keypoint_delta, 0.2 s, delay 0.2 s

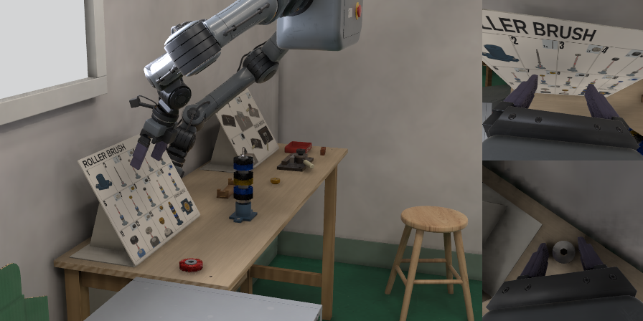R -269 690 2175, -40 90 -19, -42 0 91, 58. L -253 476 1850, -39 90 18, 42 0 91, 92. Base. Camera 709, 0 25 97, 100 0 0

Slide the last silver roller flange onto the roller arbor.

R500500500484500533516500466 L500500500 B500500500
